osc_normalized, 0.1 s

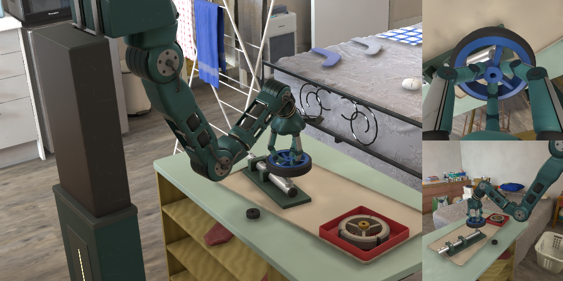R 518 56 139, 0 0 -100, -91 -41 0, 25, tips 0 -20 152, 18 11 152, -18 10 152. Base. Camera -615 -1295 998, 49 77 -41, 82 -57 -7

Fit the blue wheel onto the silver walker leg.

[0.002, 0.000, -0.050, 0.000, 0.000, 0.000, 0.87, 0.000, 0.000, 0.000, 0.000, 0.000, 0.000, 0.000, 0.000, 0.000, 0.000, 0.000, 0.000]
